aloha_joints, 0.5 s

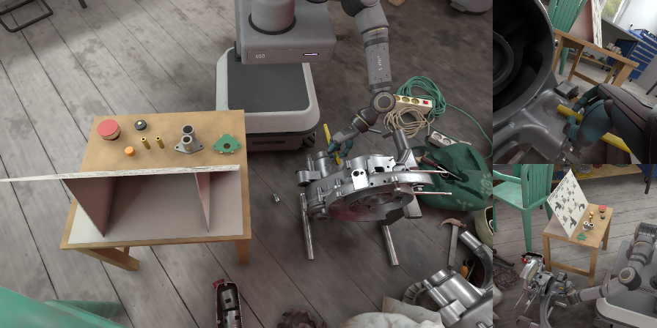R joints -92 104 -58 77 31 53 141, 434 193 300, 45 -13 -88, 9 -98 19, 1, tips 15 29 90, 16 47 92, 6 38 52. Torso joints 180. Base. Camera 881 -108 1099, -48 1 -88, 4 100 -1
[-1.601, 1.819, -1.004, 1.343, 0.547, 0.932, 2.463, 0.01, 0.015, 0.029, 0.090, 0.016, 0.047, 0.092, 0.006, 0.038, 0.052, 0.180, 0.000, 0.000, 0.000]

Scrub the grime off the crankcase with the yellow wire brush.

[-1.572, 1.822, -1.008, 1.314, 0.534, 0.938, 2.463, 0.00, 0.017, 0.052, 0.074, 0.021, 0.025, 0.072, 0.006, 0.038, 0.052, 0.179, 0.000, 0.000, 0.000]
